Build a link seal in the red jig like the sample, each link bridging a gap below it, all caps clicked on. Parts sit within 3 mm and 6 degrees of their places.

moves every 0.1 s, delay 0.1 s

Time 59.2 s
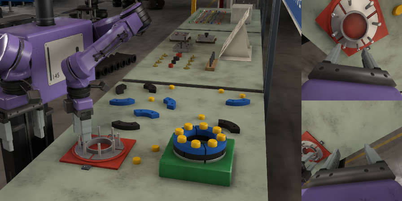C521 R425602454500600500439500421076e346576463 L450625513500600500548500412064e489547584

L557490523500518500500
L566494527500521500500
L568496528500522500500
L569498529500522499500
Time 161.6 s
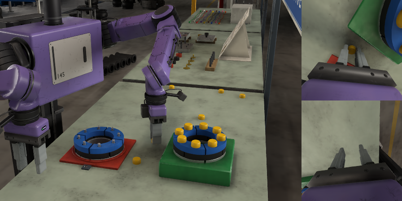C521 R428619450500600500405500532044e347574468 L505631522500600500518500402025e514549601

L456472513500503500500
L447483516500503500500
L440492517501503501500
L438497518501503501500e492489495
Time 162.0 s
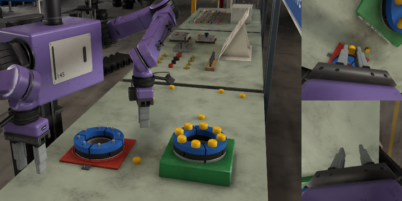C521 R428619451500600500405500532044e347574468 L491622526501600499515499401025e513543603

L437500518501503501500
L438502518500503500500
L442505517500503500500
L450507515500503501500
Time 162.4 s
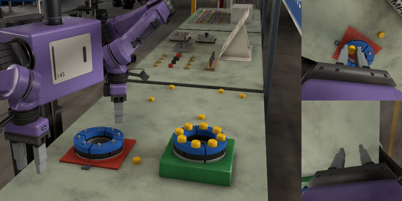C521 R428619450500600500405500532044e347574468 L470622531500600500512500401025e509540600

L464509511
L477510507
L489508503
hold
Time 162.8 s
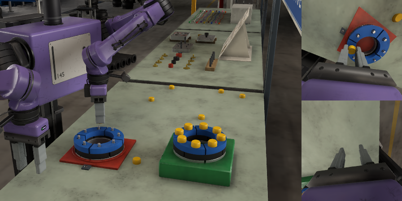C521 R428619450500600500405500532044e347574468 L458625535500600500510500400025e508541596

hold
hold
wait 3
L500502500500500499500
L500504500
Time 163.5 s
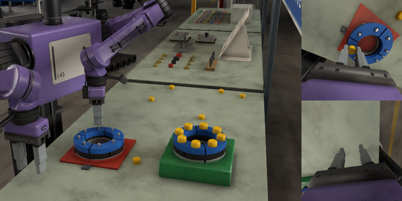C521 R428619450500600500405500532044e347574468 L458626535500600500510500400025e507542596

L500507500
L500508500
L500509501
L500509501
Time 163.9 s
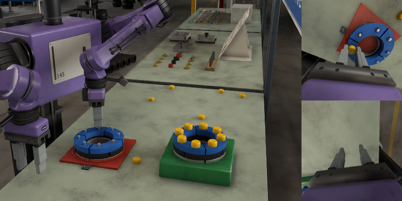C521 R428619450500600500405500532044e347574468 L458628535500600500510500400025e507542595

L500510501
L500510500
L500509500
L500511500
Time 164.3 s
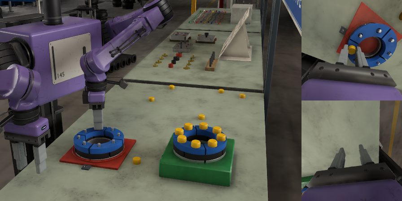C521 R428619451500600500405500532044e347574468 L458630535500600500510500400025e507543594

L500511500
hold
hold
L500507500
L500503500
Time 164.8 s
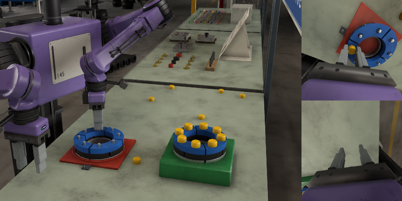C521 R428619451500600500405500532044e347574468 L458630535501600500510500400025e507544594

L500501500
L500500500500500500510
hold
L500499500
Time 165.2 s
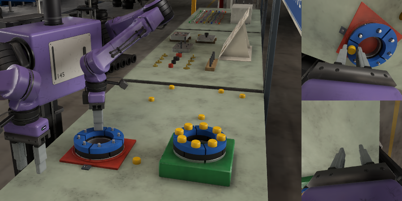C521 R428619450500600500405500532044e347574468 L458630535500600500510500400035e507544594

hold
hold
hold
hold
L500491501
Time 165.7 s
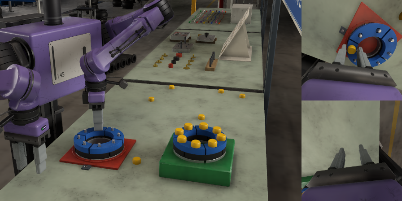C521 R428619450500600500405500532044e347574468 L458630535500600500510500400035e507543594

L501483501500500501500
L510479503
L522481506500500501511
L539486510
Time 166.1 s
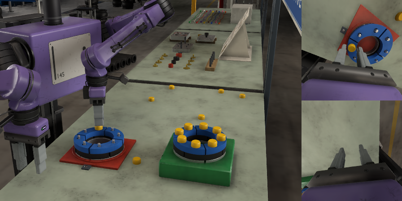C521 R428619450500600500405500532044e347574468 L459625535500600500510500400035e508542596

L553491514
L562494516
L566496518
L567497518
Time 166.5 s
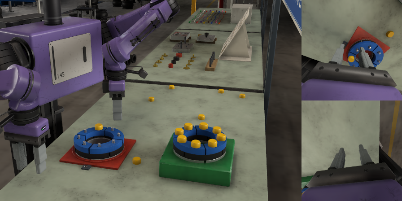C521 R428619450500600500405500532044e347574468 L479622540499600499510500400046e515540612

L567499518
L568500517
L568500517
L568501517
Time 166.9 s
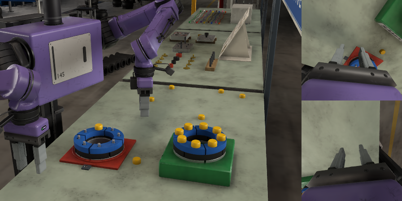C521 R428619450500600500405500532044e347574468 L501621546499600500510500400046e519542625

L568502517
L567505518
L567508518
L565514517
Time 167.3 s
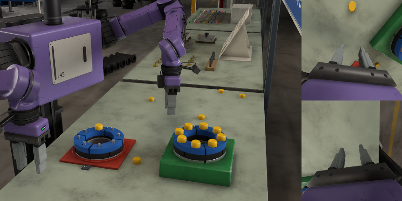C521 R428619451500600500405500532044e347574468 L523623552499600500510500400046e520545633

L562521516
L552530513
L540535510
L525532506
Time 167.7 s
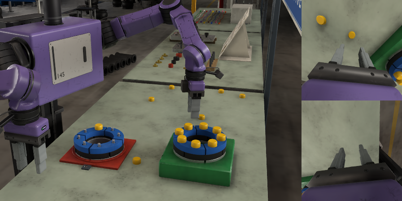C521 R428619451500600500405500532044e347574468 L540630557499600500510500400046e522548635

L513524503
L504514501
L500506501500500499500
hold
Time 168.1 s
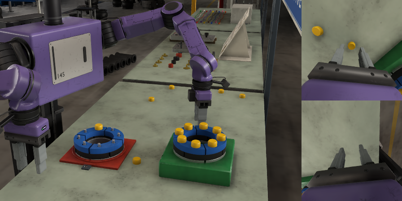C521 R428619450500600500405500532044e347574468 L544637558499600500510500400046e523553634

L500500500
hold
hold
hold
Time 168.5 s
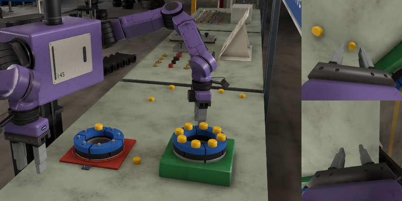C521 R428619450500600500405500532044e347574468 L545637558500600500510500400046e523553634

L500504500
L501508500
L501513500
L501515500
L501513500
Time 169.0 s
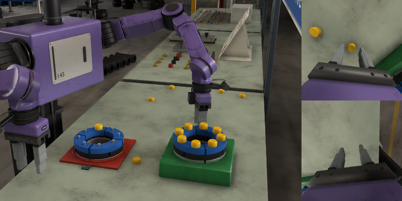C521 R428619451500600500405500532044e347574468 L545640558500600500510500400046e523554633

L501509501
hold
hold
L500500500
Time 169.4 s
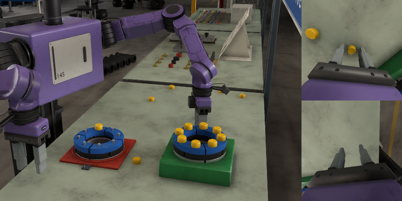C521 R428619451500600500405500532044e347574468 L545643558500600500510500400046e524556632

L500500500500500499460
L500500500500500500460
L500500500500500500463
hold
hold
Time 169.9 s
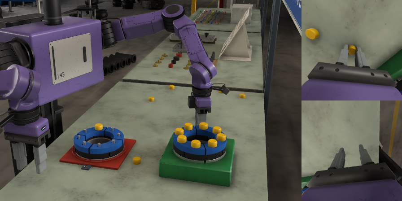C521 R428619451500600500405500532044e347574468 L545643558500600500510500400025e524556632

hold
L499491500
L498481499
L492466497500501499500
L483457495
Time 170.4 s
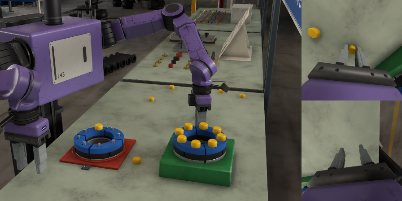C521 R428619450500600500405500532044e347574468 L544638558500600500510500400025e523553633

L468455491500502500500
L455459488
L444469485e491477493
L439478483501501500500e492480487
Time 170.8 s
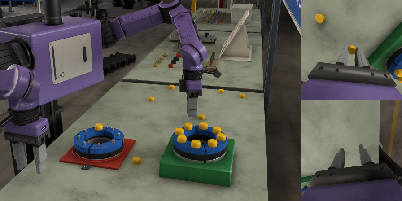C521 R428619451500600500405500532044e347574468 L532625554501600500508499400025e521546634

L436486482501502500500
L434491481
L434496481500502501500
L434498481
